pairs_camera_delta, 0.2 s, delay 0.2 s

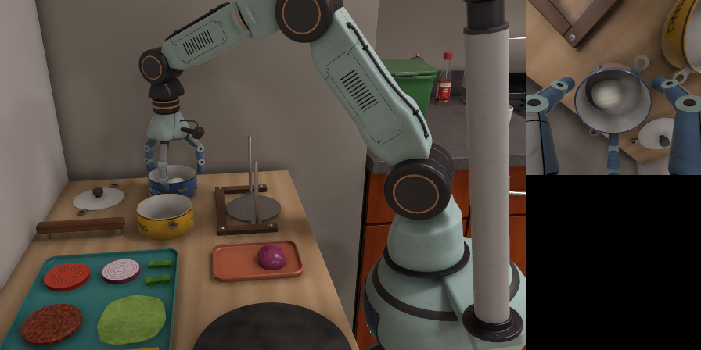R -211 -5 1146, 1 91 41, -90 19 -40, 121, tips 0 -69 146, 59 34 147, -59 34 147. Base. Camera 510, -1 -91 -40

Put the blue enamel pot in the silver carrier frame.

position x=+0 y=+7 z=+4 rotation rx=+0.0 ry=+0.0 rz=+0.1 grip=-1 thumb thumb_x=+0 thumb_y=+0 thumb_z=+0 index index_x=+0 index_y=+0 index_z=+0 middle middle_x=+0 middle_y=-1 middle_z=+0
